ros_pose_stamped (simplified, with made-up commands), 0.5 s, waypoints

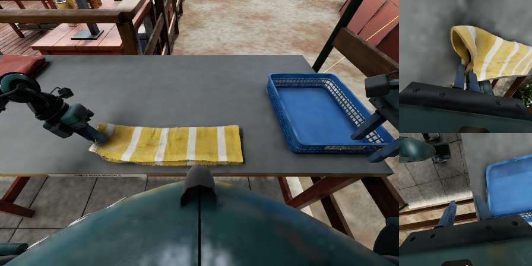R 291 -346 960, -1 0 -100, 100 1 -1, 45. L 398 308 833, 0 -40 -92, 1 -92 40, 6. Base. Head 0 52. Camera 104 0 1241, 62 0 -79, 0 -100 0
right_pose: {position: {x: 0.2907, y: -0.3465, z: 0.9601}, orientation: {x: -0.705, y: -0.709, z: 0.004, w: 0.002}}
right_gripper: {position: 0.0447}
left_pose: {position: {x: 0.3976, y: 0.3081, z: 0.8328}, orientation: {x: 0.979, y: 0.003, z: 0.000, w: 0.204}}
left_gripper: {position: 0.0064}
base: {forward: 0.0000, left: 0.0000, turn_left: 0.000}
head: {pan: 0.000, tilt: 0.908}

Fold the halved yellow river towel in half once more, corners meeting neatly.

right_pose: {position: {x: 0.2905, y: -0.3464, z: 0.9600}, orientation: {x: -0.705, y: -0.709, z: 0.004, w: 0.002}}
left_pose: {position: {x: 0.3973, y: 0.3118, z: 0.8272}, orientation: {x: 0.977, y: 0.003, z: 0.000, w: 0.213}}
left_gripper: {position: 0.0000}
base: {forward: 0.0001, left: 0.0002, turn_left: 0.000}
